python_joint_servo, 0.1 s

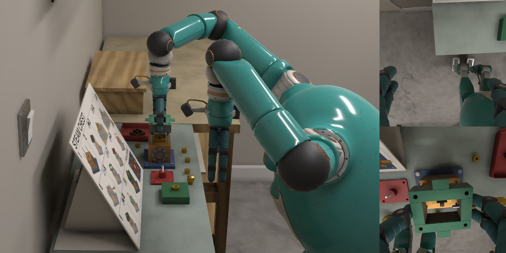R joints 146 68 -97 104 117 -90 148, 478 -155 127, -2 -6 -100, 10 -99 6, 74, tips 0 -47 145, 12 44 147, -12 45 146. L joints 143 106 -67 125 -48 113 -30, 316 309 220, 0 -1 -100, 0 -100 1, 126, tips 0 75 145, 12 -74 147, -12 -74 147. Torso joints 352. Camera 350 1574 792, 2 -93 -36, -100 -4 4
right.servo_j([2.555, 1.178, -1.690, 1.822, 2.047, -1.573, 2.584])
right.gripper.move(0.074)
right.move_thumb(0.000, -0.047, 0.145)
right.move_index(0.012, 0.044, 0.147)
right.move_middle(-0.012, 0.045, 0.146)
left.servo_j([2.488, 1.851, -1.173, 2.183, -0.845, 1.978, -0.519])
left.gripper.move(0.126)
left.move_thumb(0.000, 0.075, 0.145)
left.move_index(0.012, -0.074, 0.147)
left.move_middle(-0.012, -0.074, 0.147)
torso.move(0.352)

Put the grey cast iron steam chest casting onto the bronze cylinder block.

right.servo_j([2.553, 1.178, -1.690, 1.824, 2.044, -1.572, 2.585])
right.gripper.move(0.059)
right.move_thumb(0.000, -0.016, 0.140)
right.move_index(0.012, 0.022, 0.144)
right.move_middle(-0.012, 0.021, 0.144)
left.servo_j([2.488, 1.852, -1.173, 2.183, -0.845, 1.978, -0.519])
